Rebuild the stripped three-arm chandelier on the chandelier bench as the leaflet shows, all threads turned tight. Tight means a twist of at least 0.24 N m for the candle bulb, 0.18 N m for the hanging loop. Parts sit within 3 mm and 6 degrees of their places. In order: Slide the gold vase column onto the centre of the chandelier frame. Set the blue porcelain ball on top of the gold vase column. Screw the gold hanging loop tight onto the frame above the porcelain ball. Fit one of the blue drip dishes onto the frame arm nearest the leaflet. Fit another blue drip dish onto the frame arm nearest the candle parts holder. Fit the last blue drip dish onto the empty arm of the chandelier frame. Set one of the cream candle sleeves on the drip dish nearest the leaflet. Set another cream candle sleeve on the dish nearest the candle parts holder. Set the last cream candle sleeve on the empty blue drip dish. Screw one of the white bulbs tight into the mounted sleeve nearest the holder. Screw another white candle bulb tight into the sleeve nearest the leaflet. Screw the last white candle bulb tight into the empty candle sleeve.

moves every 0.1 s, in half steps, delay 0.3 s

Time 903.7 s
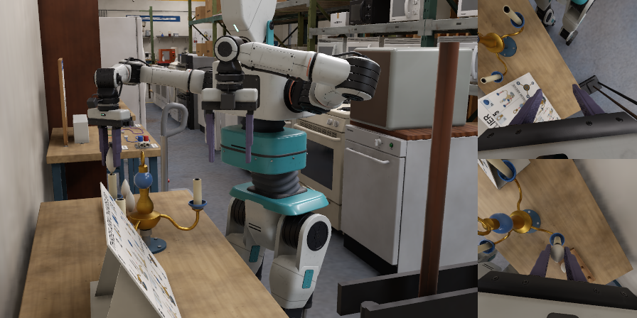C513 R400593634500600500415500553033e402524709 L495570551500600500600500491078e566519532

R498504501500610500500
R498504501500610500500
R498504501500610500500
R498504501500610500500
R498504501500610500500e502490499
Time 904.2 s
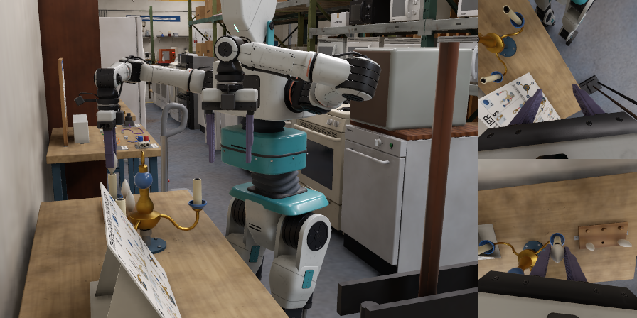C513 R400593634500600500504500600033e402523709 L495571551500600500600500491078e566519532

R498504501500612500500
R498504501500604500500
R498504501500562500500
R498502501500520500500
R498502501500504500500
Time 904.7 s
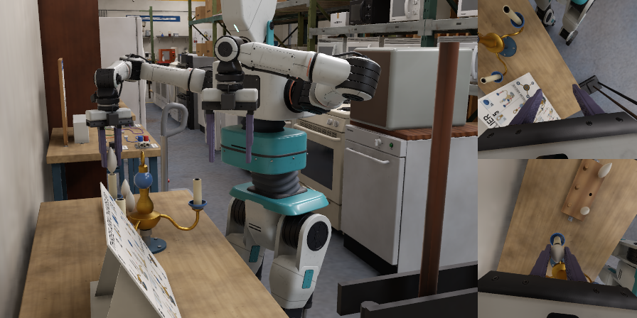C513 R400593634500600500589500546033e403521709 L495570551500600500600500491078e566519532

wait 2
R498502501500498500513
hold
R498502501500500500500
hold
R499502498
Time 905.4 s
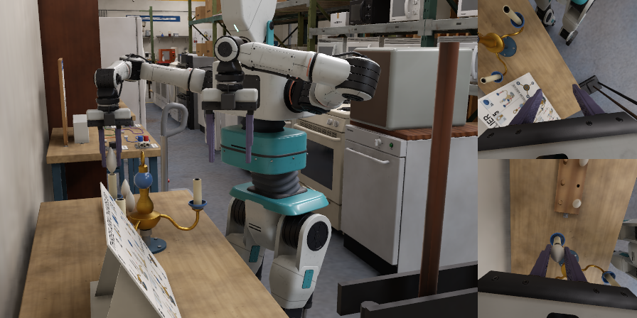C513 R400593634500600500596500529033e403521709 L495570551500600500600500491078e566519532

hold
R502500499500492500500
R500500500500452500500
R500500500500410500500
R499498498500392500500e500500500
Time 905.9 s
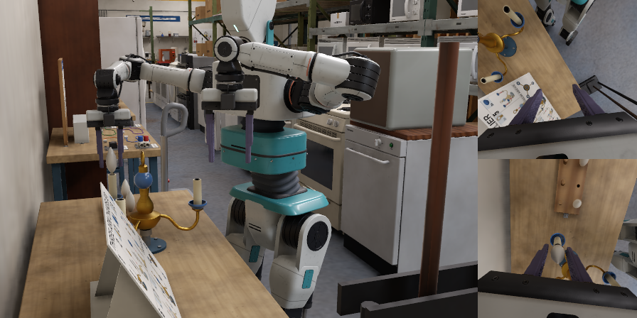C513 R400593635500600500596500529046e403521709 L495570551500600500600500491078e566519532

R500500500500388500500
R502500499500388500500
R500500500500390500500
R499500498500390500500
R500500500500388500500e500500500
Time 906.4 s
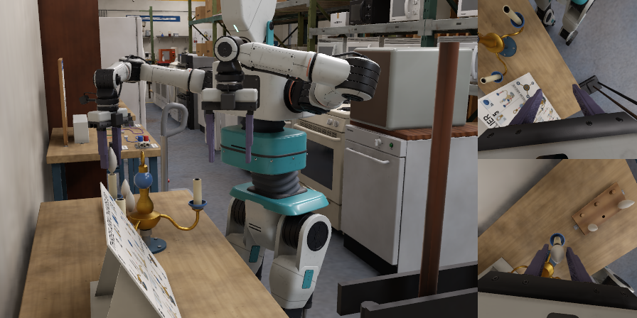C513 R400593634500600500538500593046e402522709 L495571551500600500600500491078e566519532

R502500499500388500500
R502500499498388501500
R500500500500390500500
R498500501500390500500
R500500500499388498500e501498504
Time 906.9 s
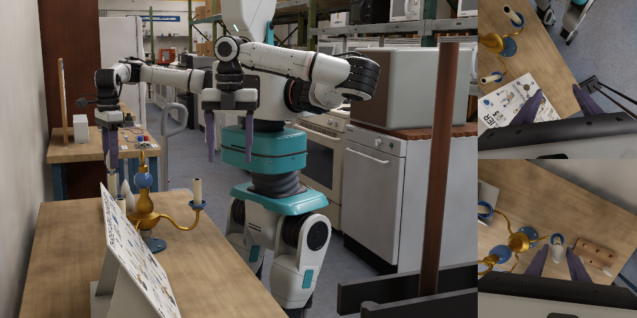C513 R400593634500600500437500577046e402523709 L495570551500600500600500491078e566519532

R501500502500388500500
R500500500500390500500
R500500500500390500500
R500500500500388500500
R500502500500388500500
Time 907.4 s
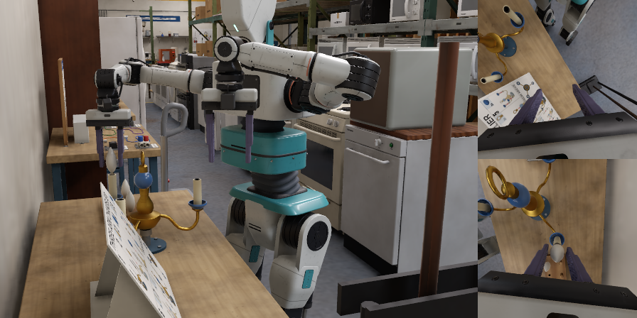C513 R400593634500600500402500482046e402525710 L495570551500600500600500491078e566519532

R500500500500390500500e500500500
R500500500500390500500
R500500500500388500500
R498500501500396500479
R500500500500436500500
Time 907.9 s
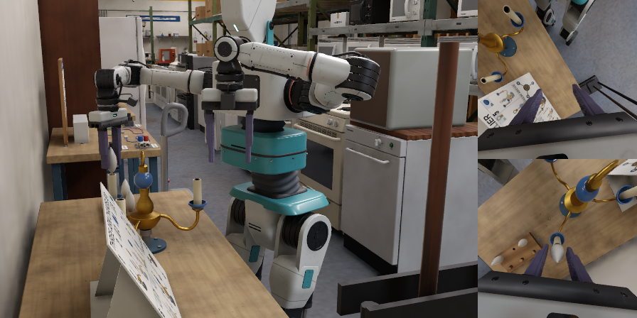C513 R400593634500600500468500405046e402526710 L495570551500600500600500491078e566519532

hold
hold
R500500500500500500500
hold
R500500500500508500500
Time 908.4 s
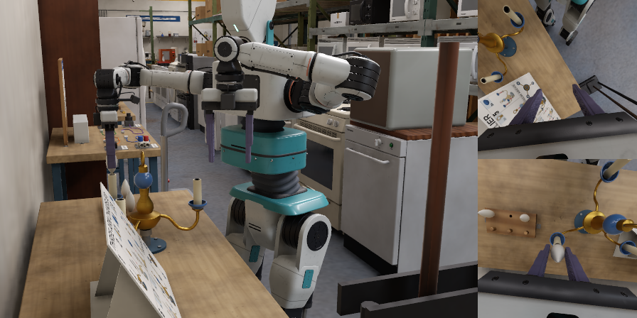C513 R400593634500600500528500404034e402528710 L495570551500600500600500491078e566519532

R500500500500548500500e500494497
R500500500500590500500
R500500500500608500500
R500500500500610500500e501492502
R500500500500610500500
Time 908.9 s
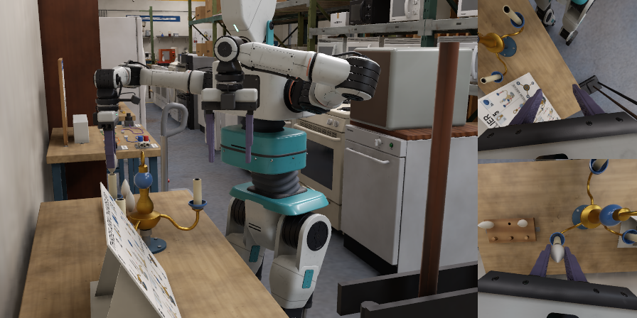C513 R400593634500600500503500400033e402527710 L495570551500600500600500491078e566519532

R500500500500612500500
R500500500500612500500
R500500500500610500500
R500500500500610500500e501490502
R500500500500612500500
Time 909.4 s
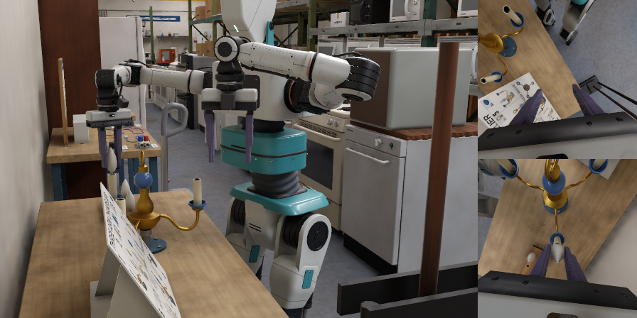C513 R400594634500600500414500449033e402526710 L495570551500600500600500491078e566519532

R499500498500612500500
R499500498499612498500
R499500498499612498500e501492502
R497502500500612500500
R497502500500612500500
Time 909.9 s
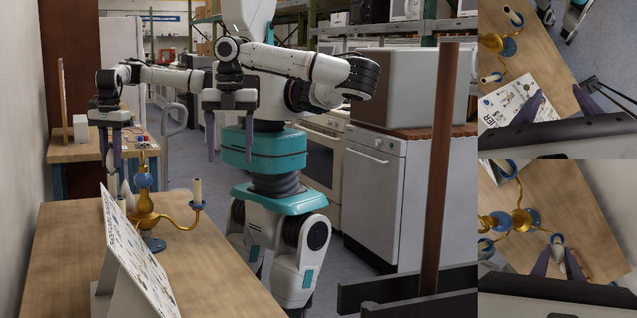C513 R400594634500600500414500550033e402525709 L495570551500600500600500491078e566519532

R497502500500612500500
R497502500500610500500
R497502500500610500500e502490499
R498502501500612500500
R498502501500612500500
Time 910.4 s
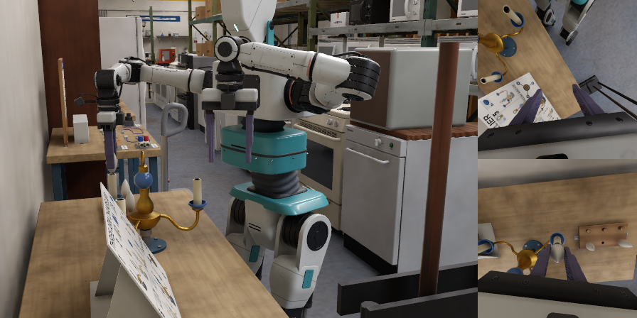C513 R400594634500600500503500600033e402523709 L495570551500600500600500491078e566519532

R498502501500612500500
R498502501500604500500
R498502501500564500500
R498500501501522502500
hold
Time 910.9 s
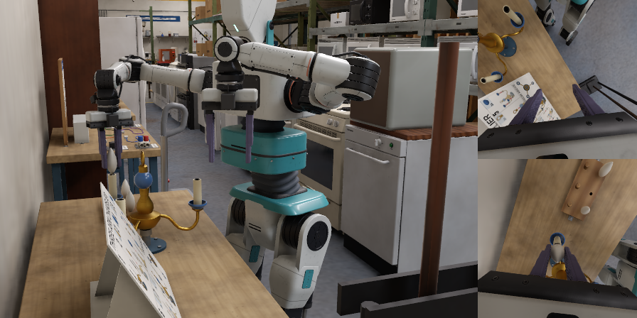C513 R400594634500600500589500546033e402522709 L495570551500600500600500491078e566519532

hold
R498500501500500500513
hold
hold
hold
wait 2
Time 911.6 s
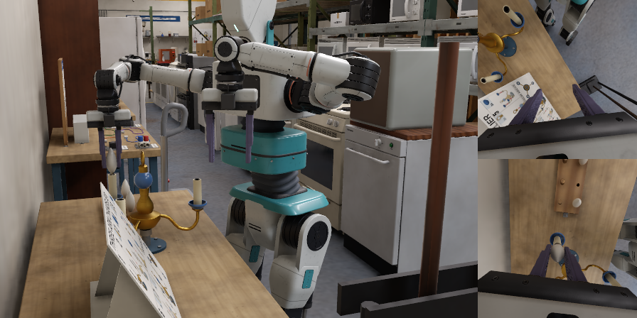C513 R400594634500600500596500528033e403522709 L495570551500600500600500491078e566519532

R502500499500490500500
R500500500500452500500e501494502
R500500500500410500500
R500500500500392500500
R500502500500390500500
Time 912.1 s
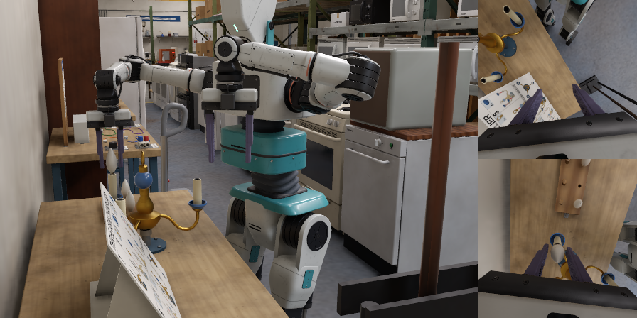C513 R400594634500600500593500536046e403522709 L495570551500600500600500491078e566519532

R500500500498388501500
R500500500498388501500
R500500500500390500500e500500500
R500500500500390500500
R499500498500388500500
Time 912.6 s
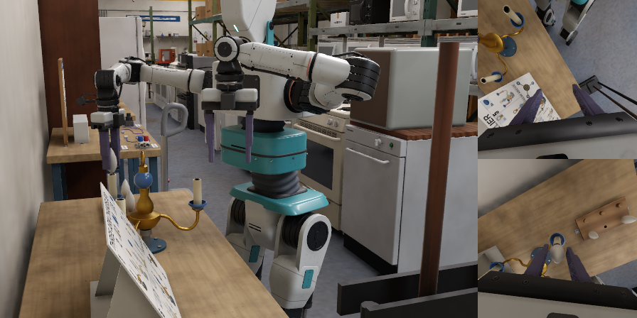C513 R400594634500600500517500599046e402523709 L495570551500600500600500491078e566519532

R500500500500388500500
R500500500500388500500
R500500500500388500500e500500500
R500500500500390500500
R500500500500390500500
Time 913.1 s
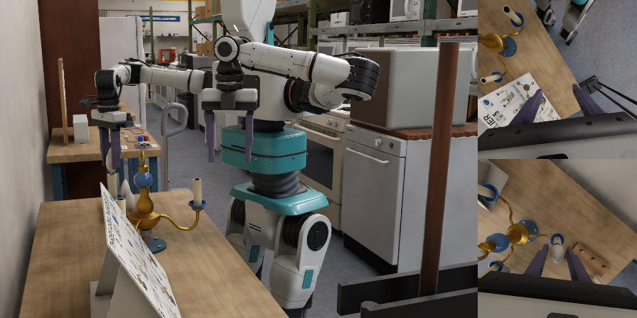C513 R400594634500600500422500562046e402525709 L495570551500600500600500491078e566519532

R500500500500388500500
R500500500500388500500e500500500
R500500500500390500500
R500500500500390500500
R500500500500388500500
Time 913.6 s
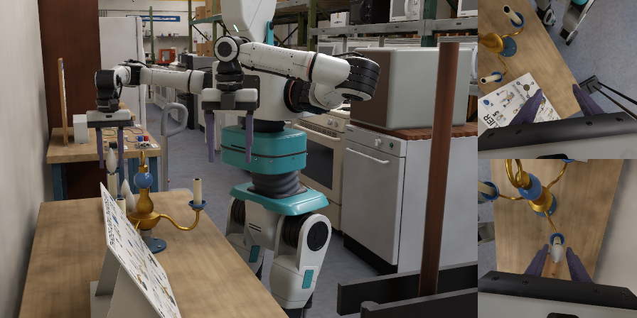C513 R400594634500600500408500461046e402526709 L495570551500600500600500491078e566519532

R500500500500388500500
R501502502500390500500e500500500
R500500500500398500479
R500498500500436500500
R500500500502478499500
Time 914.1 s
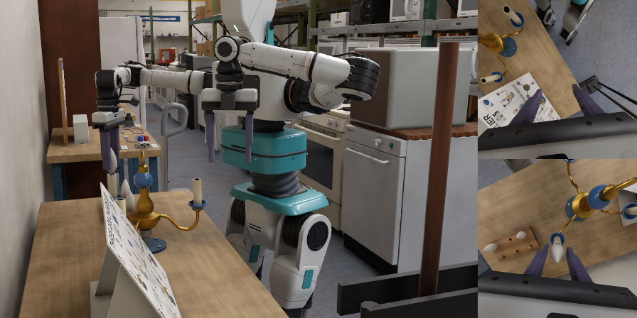C513 R400594634500600500490500401046e402527710 L495570551500600500600500491078e566519532

hold
hold
hold
R500500500500508500500
R500500500500548500500
R500500500501590502500
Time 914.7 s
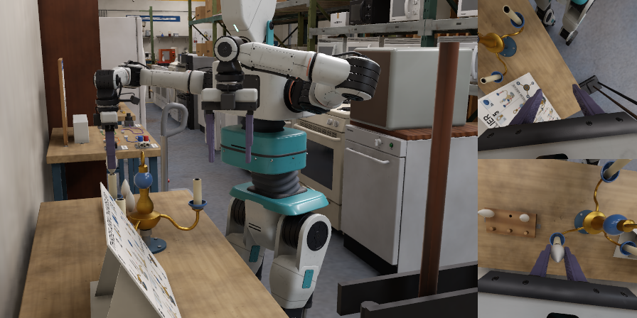C513 R400594634501600500528500404033e402527710 L495571551500600500600500491078e566519532

R500500500500608500500e501492502
R500500500500610500500
R500500500500610500500
R500500500500612500500
R500500500500612500500
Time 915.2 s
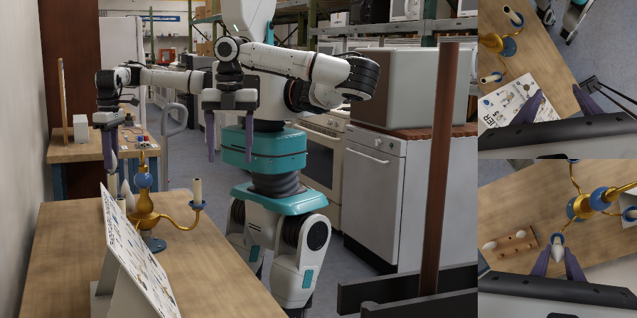C513 R400594634500600500472500404033e402527710 L495571551500600500600500491078e566519532

R500500500500612500500e501490502
R500500500500612500500
R500500500500610500500
R500500500500610500500
R499500498500612500500
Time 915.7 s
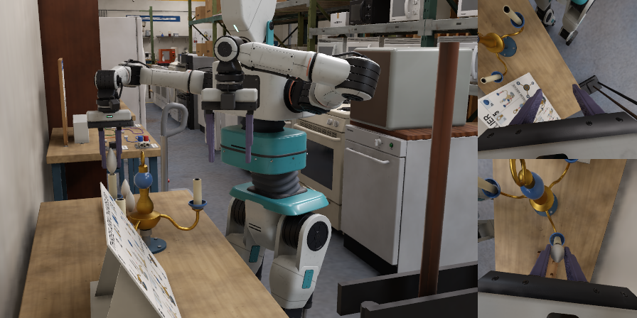C513 R400594634500600500402500479033e402525710 L495570551500600500600500491078e566519532

R499500498500612500500e501492502
R497500500500612500500
R497500500500612500500
R497502500498612501500
R497502500498612501500e501492502
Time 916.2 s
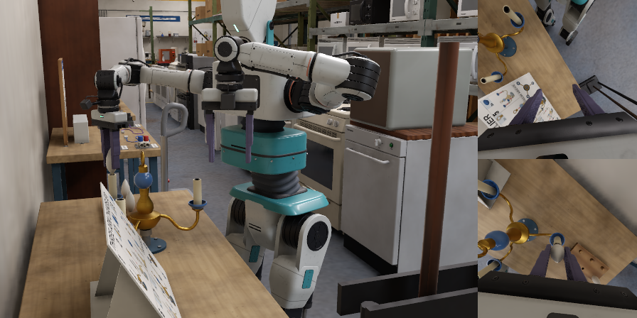C513 R400594634500600500434500575033e402524709 L495571551500600500600500491078e566519532

R498502501500610500500
R498502501500610500500
R498502501500612500500
R498502501500612500500e502490499
R498502501500604500500
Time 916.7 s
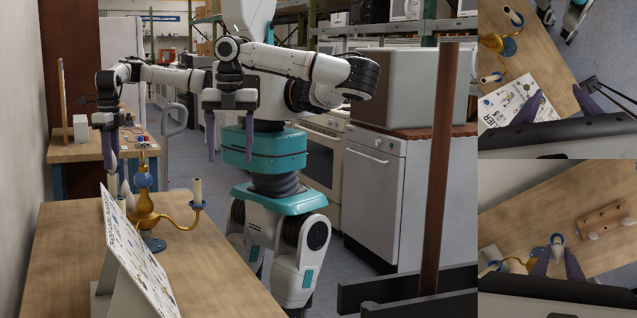C513 R400594634500600500534500594033e402523709 L495570551500600500600500491078e566519532

R498502501500564500500
R498500501500522500500
hold
hold
R498500501501498502513
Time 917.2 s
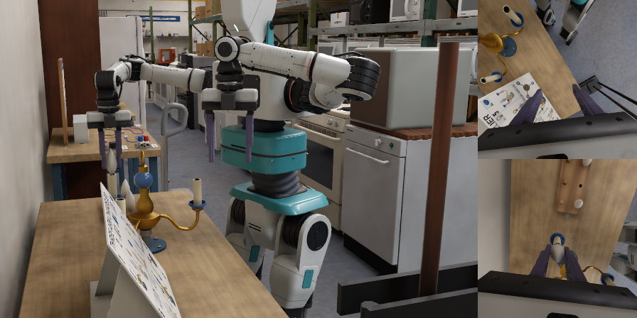C513 R400594634500600500595500530033e403522709 L495571551500600500600500491078e566519532

hold
hold
R500500500500500500500
R502500499500492500500
R502500499500452500500
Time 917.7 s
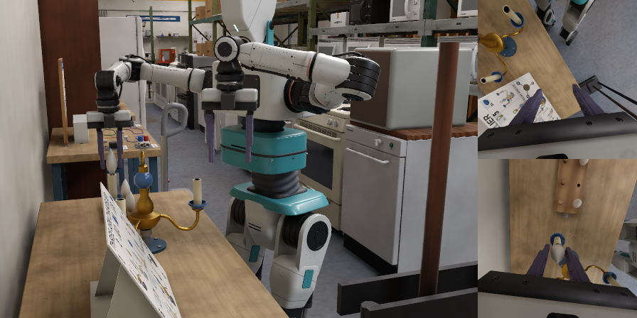C513 R400594634500600500596500529047e403521709 L495571551500600500600500491078e566519532

R500500500500410500500
R500500500500392500500
R500502500500388500500e500504503
R500500500500388500500
R500500500500390500500
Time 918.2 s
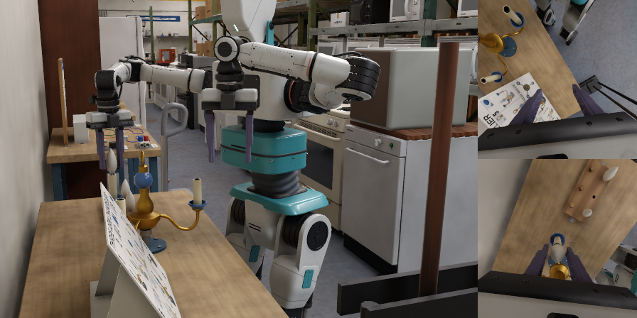C513 R400594634500600500573500568046e402522709 L495570551500600500600500491078e566519532

R500500500500390500500
R498500501500388500500e501498504
R500500500500388500500
R500500500500388500500
R500500500500388500500
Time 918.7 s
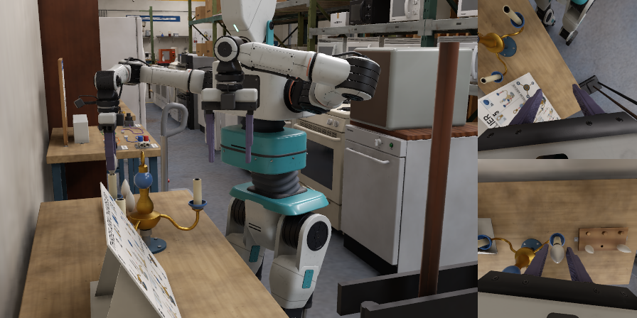C513 R400595634500600500475500597046e402524709 L495571551500600500600500491078e566519532

R500500500499390498500
R500500500500390500500
R500500500500390500500e500500500
R500500500500388500500
R500500500500388500500
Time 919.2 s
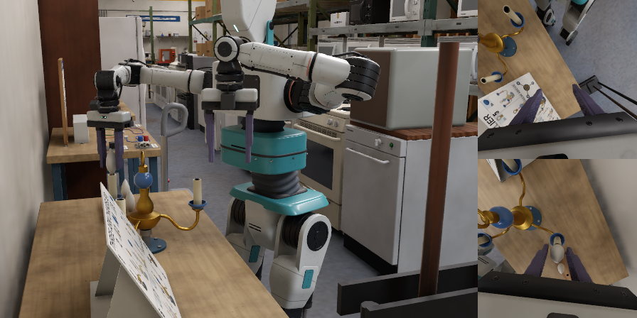C513 R400595634500600500403500524046e402525709 L495570551500600500600500491078e566519532

R500500500500390500500
R500500500500390500500e500500500
R500500500500388500500
R500500500500388500500
R500500500500388500500
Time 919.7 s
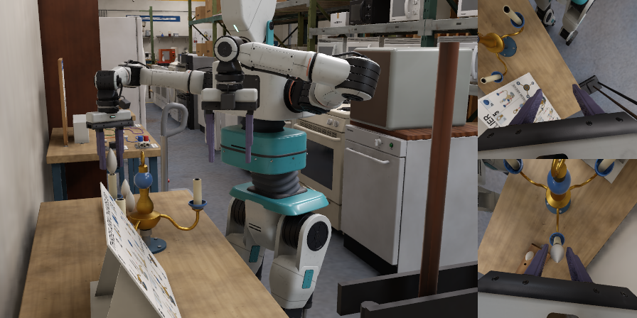C513 R400594634500600500432500427046e402527709 L495570551500600500600500491078e566519532

R500500500500396500473
R500500500500436500500e500496497
hold
hold
hold
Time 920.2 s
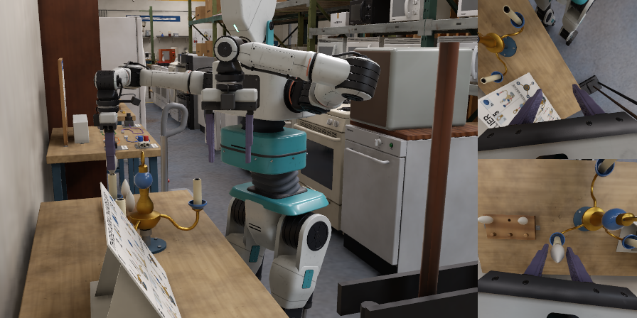C513 R400594634500600499525500403046e402528710 L495571551500600500600500491078e566519532

R500500500500500500500
R500500500500508500490
R500500500500548500490
R500500500500590500490
R500500500500608500500
